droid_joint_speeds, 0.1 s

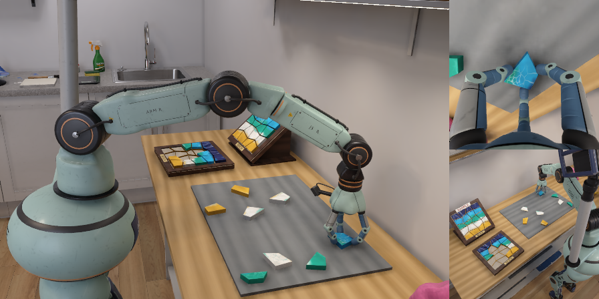R joints 19 65 50 2 60 -31, 635 -221 27, 0 0 -100, 98 20 0, 45, tips 0 -30 146, 27 15 147, -27 15 146. Torso joints 312. Base. Camera 49 -1074 654, 26 90 -36, 96 -27 1

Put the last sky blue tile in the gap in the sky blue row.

[0.00, -0.06, 0.03, 0.00, 0.03, 0.00, 0.79, 0.000, 0.000, 0.000, 0.000, 0.000, 0.000, 0.000, 0.000, 0.000, 0.000, 0.000, 0.000, 0.00]
